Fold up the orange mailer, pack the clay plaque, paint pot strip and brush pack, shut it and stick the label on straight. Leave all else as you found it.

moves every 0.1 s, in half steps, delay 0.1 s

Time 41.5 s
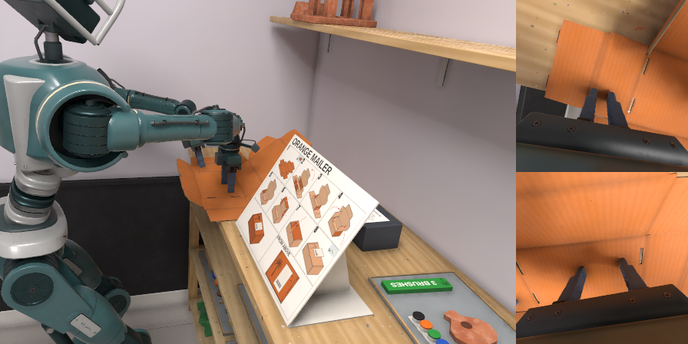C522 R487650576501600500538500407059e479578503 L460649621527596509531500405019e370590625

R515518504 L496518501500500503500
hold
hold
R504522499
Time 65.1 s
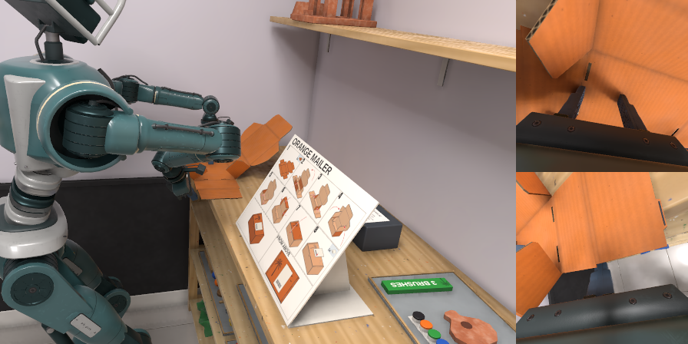C522 R461660573536578551524545414000e485585494 L465649636501600500530499405059e392585620

R508434497502498506500e521452481
R506430508504498509500e516456484
R502432523504498512500e512462486
R503436535503498515500e505466497
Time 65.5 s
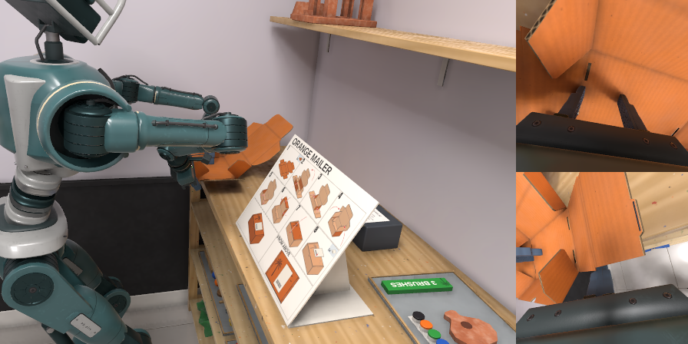C522 R462649573532579553523547415000e488577491 L466649636501600499532499405059e392585620

R500444549500498517500e497466510
R496456557495500521500
R492472565489502520500
R493480569490502517500
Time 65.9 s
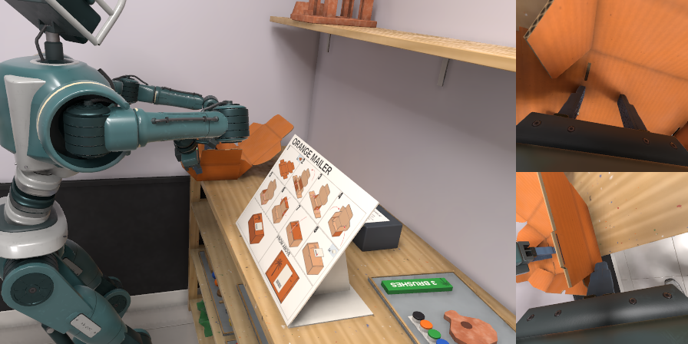C522 R461637582521584551517548414000e486571495 L466649636502600499532499405059e392585620

R494494546494502512500
R499498516
R504496478
R498494445503500500500e530484456
